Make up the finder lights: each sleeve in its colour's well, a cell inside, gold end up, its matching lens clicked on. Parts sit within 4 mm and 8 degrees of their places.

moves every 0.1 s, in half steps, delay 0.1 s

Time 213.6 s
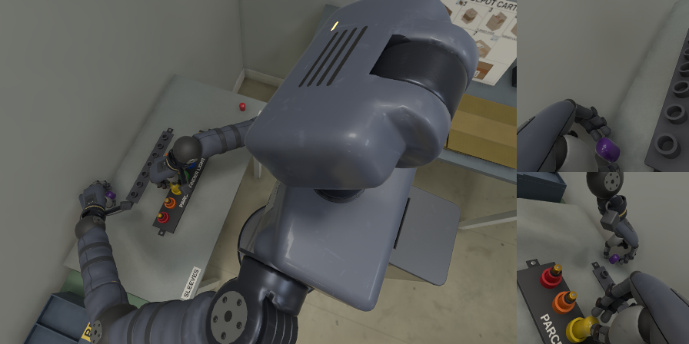C570 R425707314500600500401500484007t515536625i524557626m506557625r490540566l478539560e517680356 L366724308488597522547526415036t515479624i524428625m506428625r490460566l478461560e426651219

R500518500
R500522500
R502528500
R502532502502500498500
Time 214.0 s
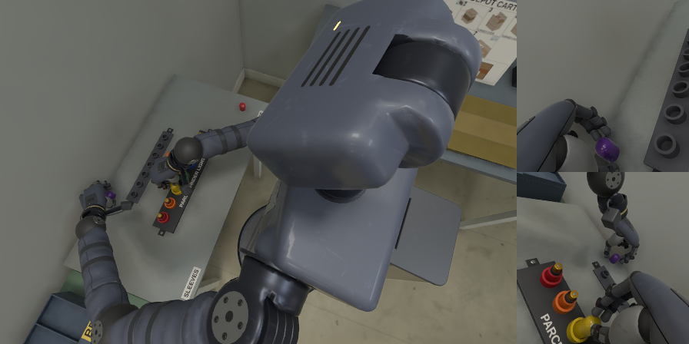C570 R425708314499600500401499484008t514536624i524557626m506558625r490540566l478539560e517680355 L367724308488597522547526415036t514479624i524428625m506428625r490460566l478461560e427651220

R502534502t501501500
Ri500500499m500497499 Lt501500500
R500532502
hold
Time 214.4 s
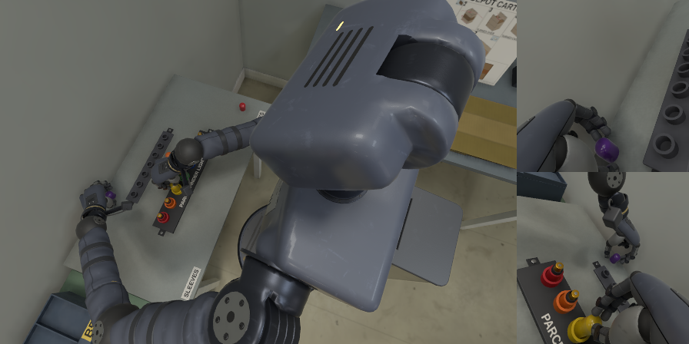C570 R425708313499600500401499484008t514536624i524558625m507560626r490540566l478539560e517680355 L367724308487597523547526415036t515479624i524428625m506428625r490460566l478461560e427651220

hold
R503516504t502503499i500498499m500495498l500500499
R502502502t501500500i500501500m500499499
R498500502t501494500i500506500m500504499l501500500
R498500502t500490501i501510501m500508500
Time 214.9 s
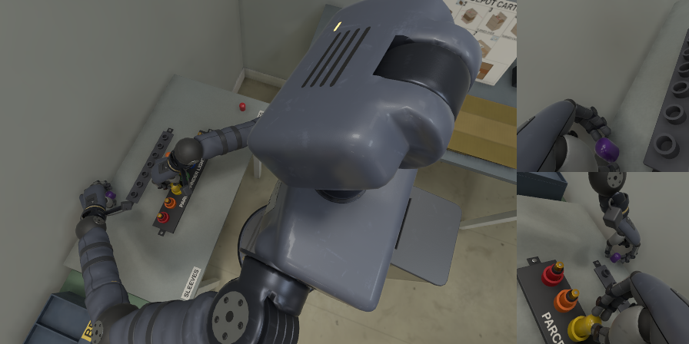C570 R425708314500600500401500484008t515536624i524558625m507560626r490540566l478539559e517680355 L366724309488597523547526415036t516479624i524428625m506428625r490460566l478461560e426651219

Rt500489501i500509501m500508500
R502504500t500490501 Lt499501500
R502512500t500493501i499502500 Lt499501500
R500518500t501495500
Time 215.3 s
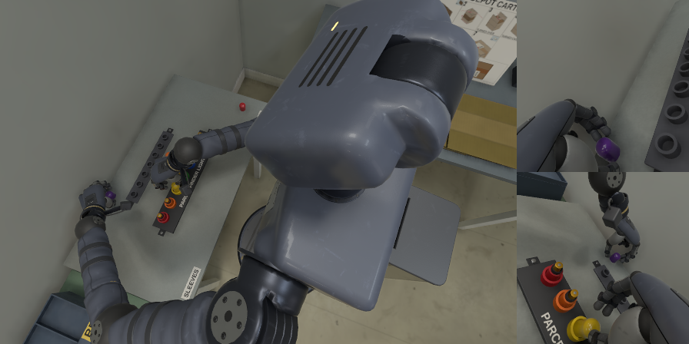C570 R425708314500600500401500484028t515525624i524568626m507568625r490540566l479539560e518680355 L366724308488597522547526415036t515478624i524428625m506428625r490460566l478461560e426651219

R500516500t501500500
R502514500t500502500
R502510502t500503500
R500508502
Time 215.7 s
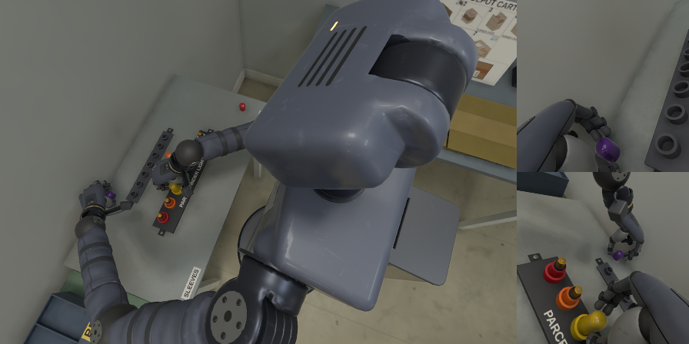C570 R426712314500600500401500484030t515524625i523568626m507568625r490540566l479539560e519681355 L366724308488597522547526415036t515479624i524428625m506428625r490460566l478461560e426651219

hold
hold
hold
Rt500506500i500494500m500495500
hold
